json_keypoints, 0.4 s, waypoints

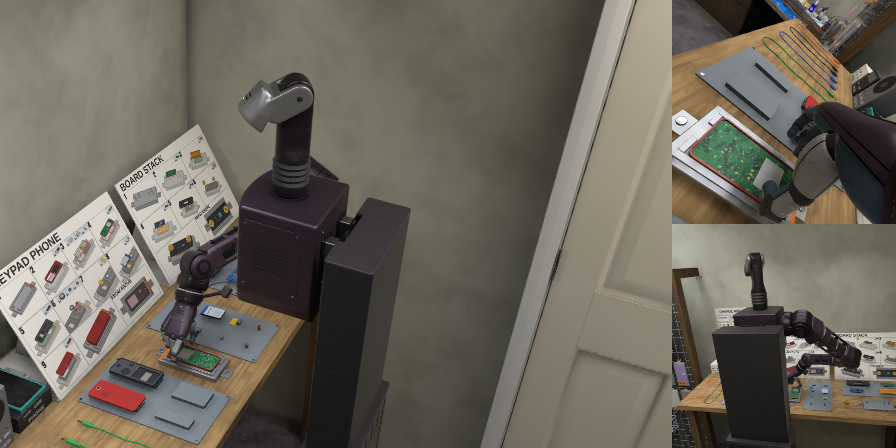R 299 -60 890, -4 -1 -100, 0 100 -1, 36, tips 13 6 94, 13 73 95, 5 37 62, -8 34 55, -18 32 50. Base. Camera -373 1086 2077, 25 -81 -53, -93 -34 9
{"arm": {"points": [303.1, -59.0, 1009.8, 298.9, -88.2, 890.1, 298.6, -31.9, 889.6], "thumb": [12.9, 6.0, 94.5], "index": [13.2, 73.2, 95.1], "middle": [5.3, 36.6, 62.3], "ring": [-8.0, 33.7, 55.0], "little": [-18.1, 32.3, 49.8]}, "base": [0.0, 0.0, 0.000]}

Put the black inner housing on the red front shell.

{"arm": {"points": [409.5, 21.5, 1011.8, 381.4, -6.5, 895.1, 381.0, 49.7, 895.3], "thumb": [13.0, 6.0, 94.5], "index": [13.2, 73.2, 95.2], "middle": [5.4, 36.6, 62.4], "ring": [-8.0, 33.7, 55.1], "little": [-17.9, 32.3, 50.0]}}
